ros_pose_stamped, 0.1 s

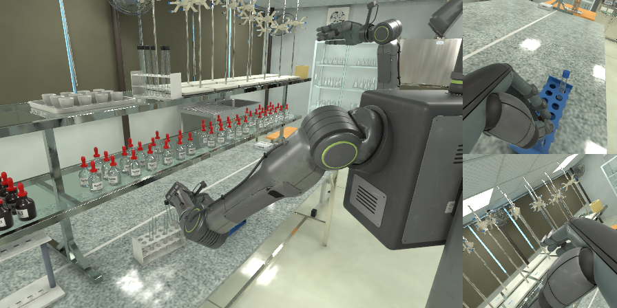R 723 7 861, 44 87 -24, 89 -38 25, 114, tips 18 -13 147, 25 124 148, 5 125 149, -15 125 145, -33 123 122. L 654 419 113, -12 -68 -72, -99 9 8, 2, tips 23 -42 148, 27 -59 146, 5 -64 146, -12 -51 66, -26 -50 60. Camera -455 572 793, 93 -17 -33, -17 -98 2
right_pose: {position: {x: 0.7229, y: 0.0067, z: 0.8612}, orientation: {x: -0.611, y: -0.494, z: -0.565, w: 0.252}}
right_gripper: {position: 0.1142}
right_thumb: {thumb_x: 0.0178, thumb_y: -0.0126, thumb_z: 0.1470}
right_index: {index_x: 0.0251, index_y: 0.1241, index_z: 0.1484}
right_middle: {middle_x: 0.0047, middle_y: 0.1246, middle_z: 0.1491}
right_ring: {ring_x: -0.0149, ring_y: 0.1251, ring_z: 0.1447}
right_little: {little_x: -0.0334, little_y: 0.1229, little_z: 0.1224}
left_pose: {position: {x: 0.6540, y: 0.4192, z: 0.1132}, orientation: {x: 0.636, y: -0.677, z: 0.221, w: 0.298}}
left_gripper: {position: 0.0018}
left_thumb: {thumb_x: 0.0226, thumb_y: -0.0420, thumb_z: 0.1480}
left_index: {index_x: 0.0269, index_y: -0.0591, index_z: 0.1459}
left_middle: {middle_x: 0.0048, middle_y: -0.0641, middle_z: 0.1462}
left_ring: {ring_x: -0.0119, ring_y: -0.0510, ring_z: 0.0662}
left_little: {little_x: -0.0261, little_y: -0.0496, little_z: 0.0603}

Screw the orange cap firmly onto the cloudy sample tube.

right_pose: {position: {x: 0.7252, y: 0.0075, z: 0.8604}, orientation: {x: -0.612, y: -0.494, z: -0.564, w: 0.252}}
left_pose: {position: {x: 0.6536, y: 0.4175, z: 0.1000}, orientation: {x: 0.635, y: -0.678, z: 0.214, w: 0.302}}
left_gripper: {position: 0.0000}
left_thumb: {thumb_x: 0.0223, thumb_y: -0.0785, thumb_z: 0.1310}
left_index: {index_x: 0.0242, index_y: -0.0488, index_z: 0.1410}
left_middle: {middle_x: 0.0059, middle_y: -0.0507, middle_z: 0.1397}
left_ring: {ring_x: -0.0120, ring_y: -0.0507, ring_z: 0.0662}
left_little: {little_x: -0.0254, little_y: -0.0491, little_z: 0.0608}
